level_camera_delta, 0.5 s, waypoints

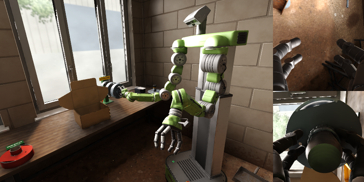R -202 446 1489, -54 -2 84, -3 100 1, 61, tips 19 -36 146, 18 41 146, -18 40 145, -18 -36 146. L 112 443 541, -36 75 -55, -75 -59 -31, 68, tips 18 42 146, 18 -42 147, -18 -42 147, -18 41 146. Base. Camera 654, -2 29 96, 100 5 0

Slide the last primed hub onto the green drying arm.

R535507468500501500505t499495501i500500500m500505501r500495501 L499500501t500500500i500501500r500500500 B500500500
